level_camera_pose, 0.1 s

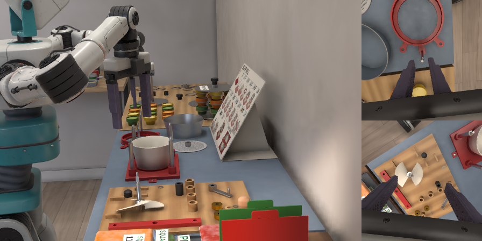R -141 327 1278, 2 100 3, 59 -3 81, 106. L -183 448 1970, 0 100 0, -100 0 -3, 30. Base. Camera 571, -1 26 97, 100 4 0
R465582569502600503559497581106 L454612742500600500400500497030 B500500500

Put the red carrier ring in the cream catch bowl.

R466577560500600501549499587110 L454612743500600500400500497030
